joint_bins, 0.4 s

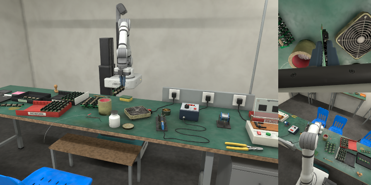R joints 73 30 97 0 52 20, 221 -527 196, 0 -1 -100, 100 -5 0, 8. Torso joints 466. Base. Camera 729 -1835 569, -27 92 -30, 96 28 0

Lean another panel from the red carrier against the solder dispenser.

128 128 128 128 128 128 1 128 211 128 130
